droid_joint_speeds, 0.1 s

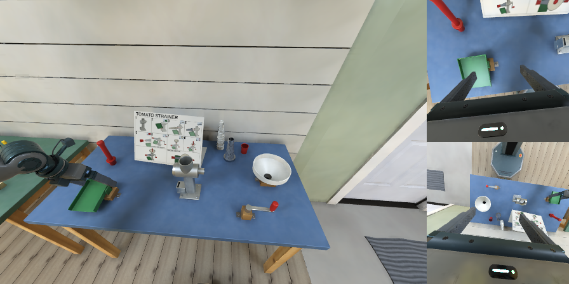R joints 155 8 -127 59 154 -110 40, 516 -85 731, 0 0 -100, 0 100 0, 128. L joints 118 96 -127 125 -106 66 -146, 459 517 162, 34 -5 -94, 1 -100 5, 128. Torso joints 735. Base. Camera 139 10 690, 76 6 -64, 9 -100 0

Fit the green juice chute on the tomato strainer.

[-0.01, 0.00, 0.00, -0.01, 0.00, 0.00, 0.00, 0.00, -0.24, 0.41, 0.02, -0.46, 0.18, -0.44, -0.93, 0.00, 0.000, 0.000, 0.000, 0.00]
